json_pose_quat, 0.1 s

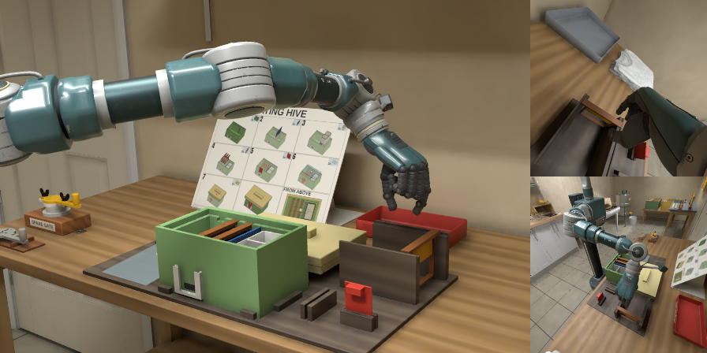R 632 -507 168, -2 1 -100, 0 -100 -1, 18, tips 15 24 124, 15 70 125, 7 43 74, -10 40 66, -21 39 59. Base. Camera -484 -1066 553, 76 60 -25, 61 -79 -4
{"arm": {"position": [0.632, -0.507, 0.168], "rotation": [0.003, -1.000, -0.001, 0.008], "gripper": 0.018, "thumb": [0.015, 0.024, 0.124], "index": [0.015, 0.070, 0.125], "middle": [0.007, 0.043, 0.074], "ring": [-0.010, 0.040, 0.066], "little": [-0.021, 0.039, 0.059]}, "base": [0.000, 0.000, 0.000]}

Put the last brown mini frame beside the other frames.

{"arm": {"position": [0.647, -0.530, 0.142], "rotation": [0.000, -1.000, -0.001, 0.004], "middle": [0.006, 0.044, 0.074], "little": [-0.021, 0.039, 0.060]}}
